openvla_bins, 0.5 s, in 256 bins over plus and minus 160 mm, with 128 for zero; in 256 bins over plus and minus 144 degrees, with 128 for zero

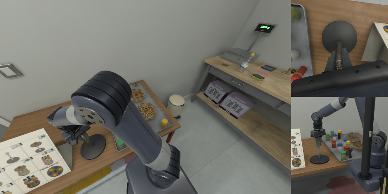R -352 240 565, 0 70 71, -65 54 -53, 15. Base. Camera 708, 0 -70 -71

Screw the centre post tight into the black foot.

128 128 128 128 154 154 17 128 128 128
